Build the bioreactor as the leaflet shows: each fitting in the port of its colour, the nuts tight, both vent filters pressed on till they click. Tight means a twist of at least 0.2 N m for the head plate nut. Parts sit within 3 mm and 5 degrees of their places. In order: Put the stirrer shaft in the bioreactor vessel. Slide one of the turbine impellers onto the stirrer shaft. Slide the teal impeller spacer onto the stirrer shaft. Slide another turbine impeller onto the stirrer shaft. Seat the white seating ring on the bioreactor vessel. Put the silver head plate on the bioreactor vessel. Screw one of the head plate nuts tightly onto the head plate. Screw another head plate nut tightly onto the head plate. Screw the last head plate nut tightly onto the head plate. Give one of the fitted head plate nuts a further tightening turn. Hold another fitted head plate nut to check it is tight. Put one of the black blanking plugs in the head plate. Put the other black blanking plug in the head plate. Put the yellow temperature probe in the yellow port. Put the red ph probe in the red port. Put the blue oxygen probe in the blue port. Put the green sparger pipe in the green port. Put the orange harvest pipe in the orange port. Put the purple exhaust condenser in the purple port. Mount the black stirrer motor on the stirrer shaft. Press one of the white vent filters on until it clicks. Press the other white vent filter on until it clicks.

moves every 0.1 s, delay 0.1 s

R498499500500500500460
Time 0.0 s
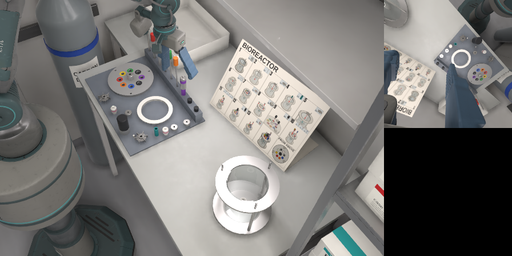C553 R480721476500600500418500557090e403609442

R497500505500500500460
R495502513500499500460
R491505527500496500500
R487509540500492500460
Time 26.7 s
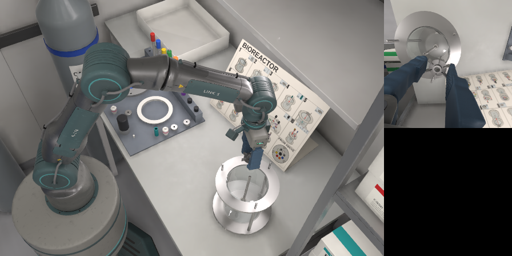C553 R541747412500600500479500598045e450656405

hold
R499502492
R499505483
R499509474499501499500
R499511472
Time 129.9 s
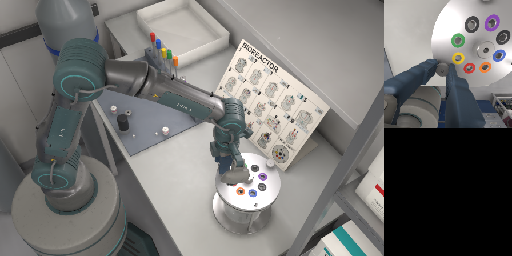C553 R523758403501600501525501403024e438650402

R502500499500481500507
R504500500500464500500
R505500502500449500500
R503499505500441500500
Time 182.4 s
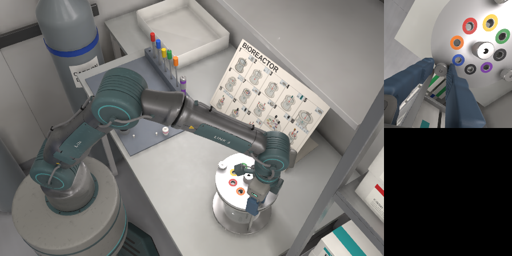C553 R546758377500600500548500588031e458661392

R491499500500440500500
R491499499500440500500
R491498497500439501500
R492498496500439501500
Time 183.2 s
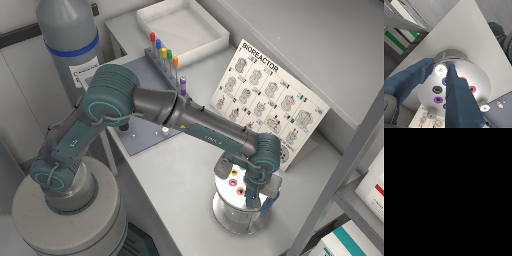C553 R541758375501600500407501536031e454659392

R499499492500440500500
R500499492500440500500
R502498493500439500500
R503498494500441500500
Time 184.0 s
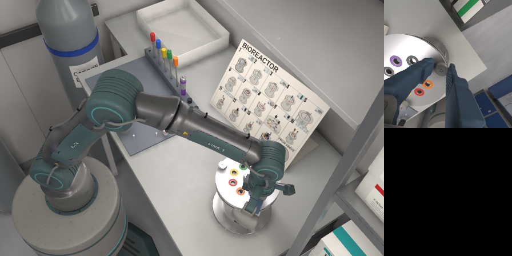C553 R543758370500600501459501409031e456660389

hold
hold
hold
R497499501500512500483
R496499502500526500500
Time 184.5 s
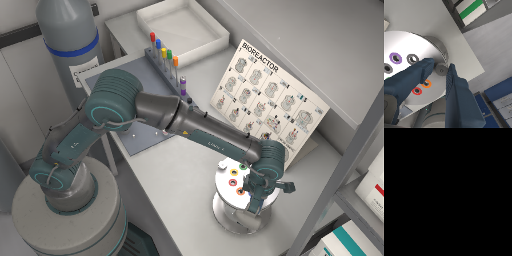C553 R543758370501600500461500408031e456660390

R495499504501542500500
R495498504500553500500
R495498505500559500500
R496498506500561500500
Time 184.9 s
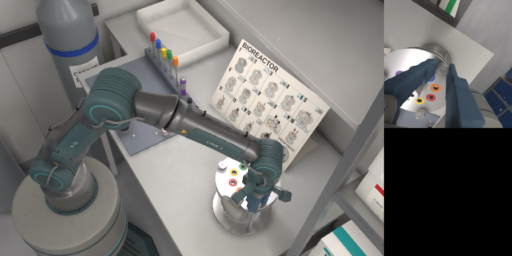C553 R542758372501600500420500440024e455659390

R497498506501561500500
R498498506501560499500
R500498506500560499500
R501498506500561499500
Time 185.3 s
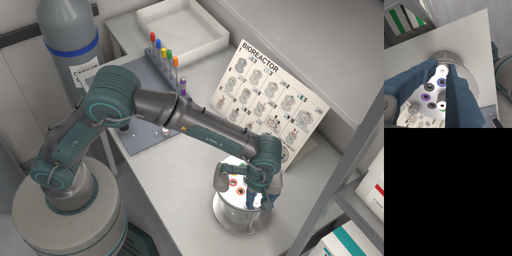C553 R542758374500600500402500520024e454659391

R502498505501561499500
R503498504501560499500
R503498503500560499500
R504498502500560499500
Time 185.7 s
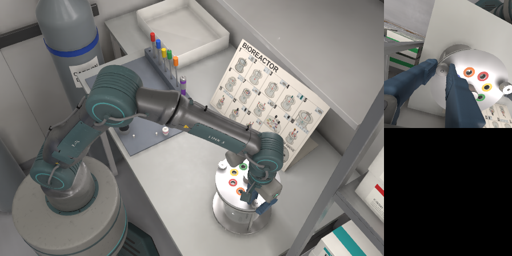C553 R543758376500600500450500587024e455660392

R504498501500560499500
R504497499500561499500
R504497498500561499500
R503497497500561499500
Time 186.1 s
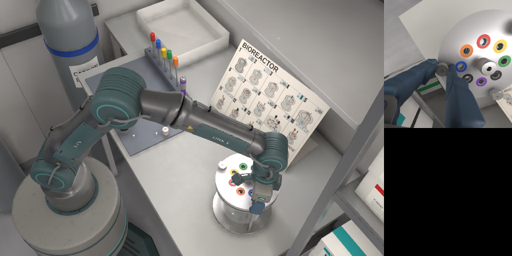C553 R546758376500600500532500595024e457661392

R502497496500560500500
R502497495500558500500
R500497496499548500500
R499497497499535500500
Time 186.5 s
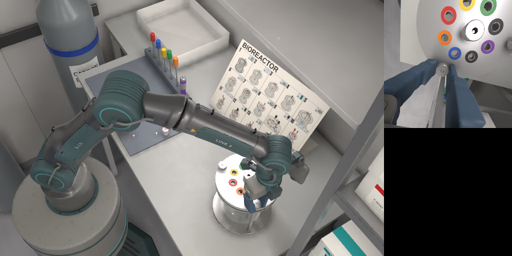C553 R548758375500600501592500540024e459662391

R499497499499519500500
hold
R498497501500501500500
hold
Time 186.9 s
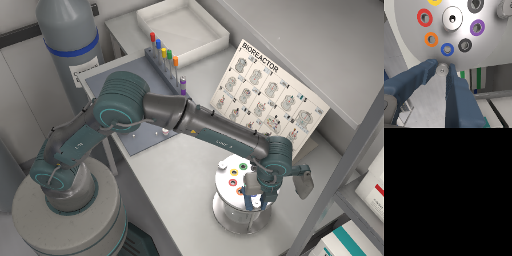C553 R548758374500600500600500509024e459662391

hold
R499497502500492500510
R500497503500481500507
R499497505500463500500
R497499505500449500500
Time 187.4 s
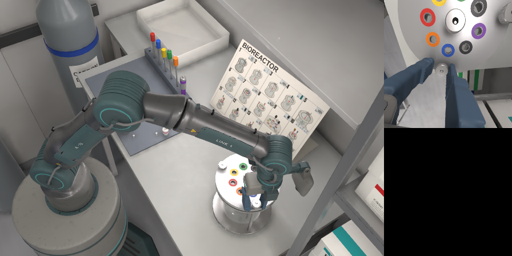C553 R548758375500600500598500520034e459662391

R494500505501441500500
R493499505501439500500
R492498504500439500500
R491498503500439500500
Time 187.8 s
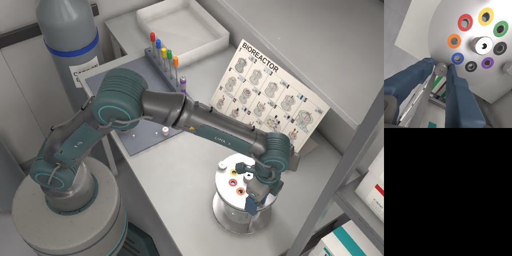C553 R547758377500600500557500582031e458661392

R491498501500439500500
R491499499500439500500
R491499497500440500500
R492498496500440500500
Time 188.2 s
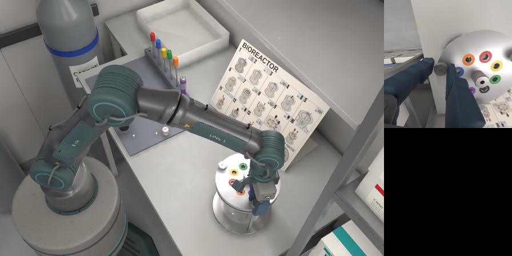C553 R544758377500600500475500597031e455660392

R493498494500440501500
R494499493500439501500
R496499492500439500500
R497499492500439500500
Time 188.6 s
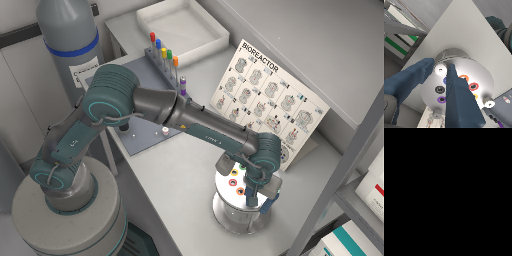C553 R541758375500600500411500545031e454659392

R498498492500440500500
R500499493500440500500
R502499493500440499500
R503499494500441499500
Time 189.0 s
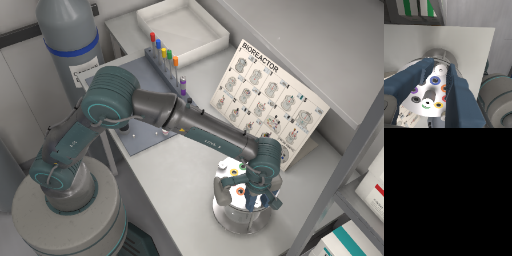C553 R541758372500600501407501463031e454659390

R503498496499449500500
R503498498499460500500
R502498499500477500500
hold
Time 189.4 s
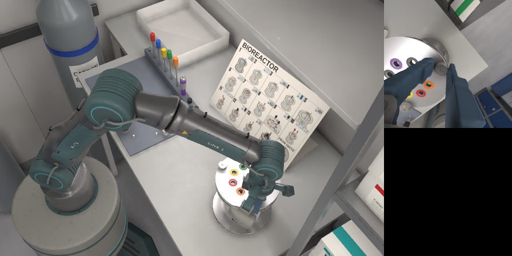C553 R543758371500600500454500411031e456660390

hold
hold
hold
hold
hold
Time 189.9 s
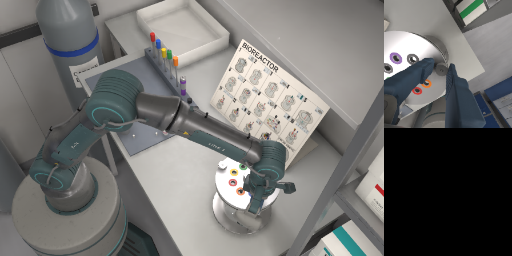C553 R543758370500600501461501408031e456660389

hold
R497499501500512499483
R496499502500526499500
R494498504500542500500
R495498504500553500500
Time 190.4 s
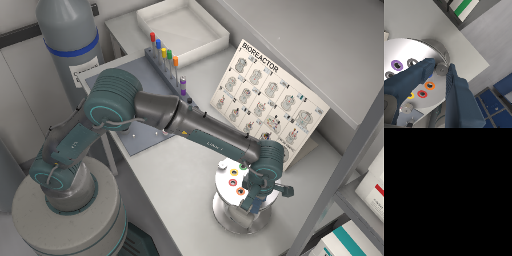C553 R543758371501600501441501419025e455660390

R495498505500559500500
R496498505500560500500
R497497506500560500500
R498497506500561500500
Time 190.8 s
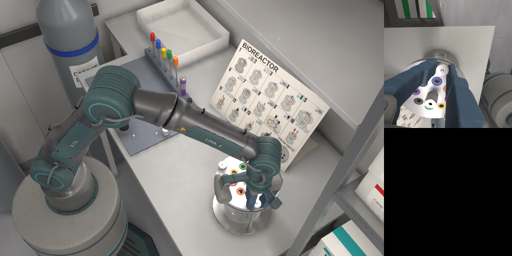C553 R542758373501600500401501488024e454659391

R499497505501561500500
R500497505501560500500
R501497504500560499500
R502497504500561499500
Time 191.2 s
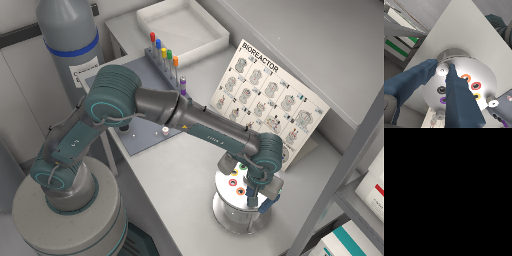C553 R543758376500600500425500566024e455659392

R502497503500561499500
R503497502500560500500
R503497500500560500500
R503497499500558499500
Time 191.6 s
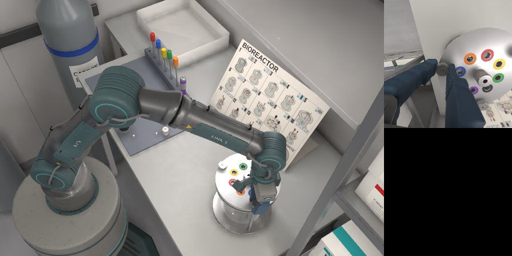C553 R545758377500600500500500600024e456660392

R501497499500545499500
R500497499500531499500
R499497499500522500500
R498497499500520500500
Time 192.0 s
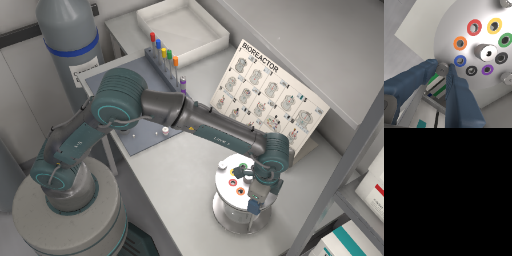C553 R547758376500600500555500584024e458661392

R498497499500520500500
R499497499500523500500
R499497498500536500500
R500497497500547500500
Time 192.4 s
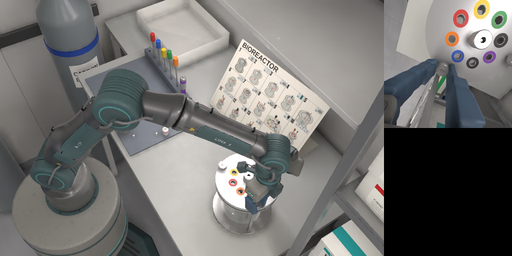C553 R547758375500600500578500563024e458662391

R499497497500539500500
R498497499500522500500
R498497500500512500500
R498497500500510500500
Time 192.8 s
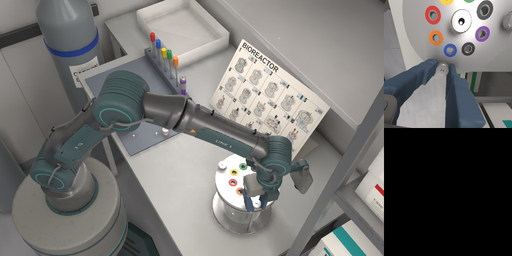C553 R548758374500600500598500522024e459662391

R498497500500509500500
R498497500500508500500
R498497501500506500500
hold
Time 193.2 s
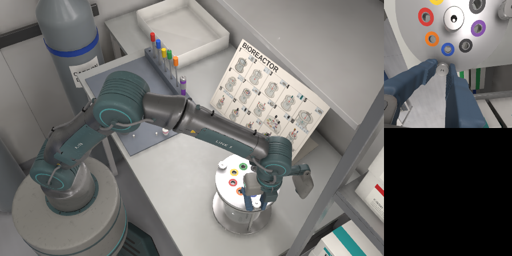C553 R548758374500600500600500509024e459662391

hold
R499497502500491500510
R499497504500480500507
R498497506500463500500
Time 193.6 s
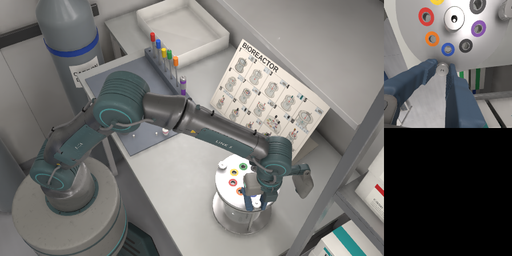C553 R548758374500600500599500515026e459662391

R497498506500449500500
R495499505500441500500
R493499505500439500500
R492498504500439500500
